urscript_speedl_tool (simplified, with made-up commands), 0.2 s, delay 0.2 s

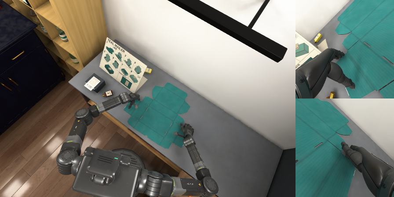R 402 1374 304, -6 100 3, 42 0 91, 0, tips 64 96 80, 23 81 105, 5 84 111, -13 78 106, -32 69 91. L -5 1351 540, -6 99 -13, -65 -13 -74, 96, tips 15 12 123, 21 -106 124, 4 -107 125, -13 -107 122, -28 -104 102. Base. Camera 1374, 8 91 40, 100 -8 0

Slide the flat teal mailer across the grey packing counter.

right: speedl(in_tool([0.013, -0.117, 0.002, -0.01, 0.00, 0.06]), a=5)
right: rq_move(255)
right: set_thumb([0.000, 0.000, 0.000])
right: set_index([0.000, 0.000, 0.000])
right: set_middle([0.000, 0.000, 0.000])
right: set_ring([0.000, 0.000, 0.000])
right: set_little([0.000, 0.000, 0.000])
left: speedl(in_tool([0.014, 0.092, 0.010, -0.03, 0.00, 0.07]), a=5)
left: rq_move(0)
left: set_thumb([0.000, 0.000, 0.000])
left: set_index([0.000, 0.000, 0.000])
left: set_middle([0.000, 0.000, 0.000])
left: set_ring([0.000, 0.000, 0.000])
left: set_little([0.000, 0.000, 0.000])
set_base([0.000, 0.000, 0.00])
